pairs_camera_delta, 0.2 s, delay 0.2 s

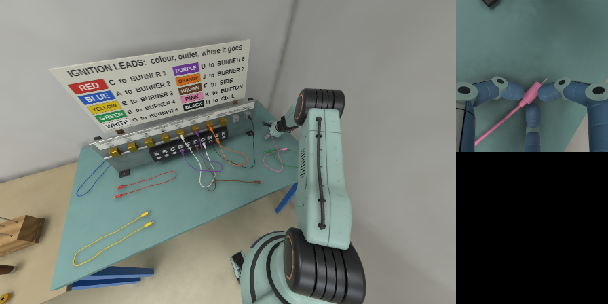R 280 -126 1016, -12 9 99, 76 -64 15, 19, tips 0 -19 133, 14 8 132, -15 10 132. Base. Camera 1547, 0 -62 -78

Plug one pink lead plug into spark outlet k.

position x=+0 y=-1 z=-2 grip=+6 thumb thumb_x=+0 thumb_y=-2 thumb_z=-1 index index_x=+4 index_y=+2 index_z=+0 middle middle_x=-4 middle_y=+0 middle_z=+0 | base forward=+0 left=+0 turn_left=+0.0
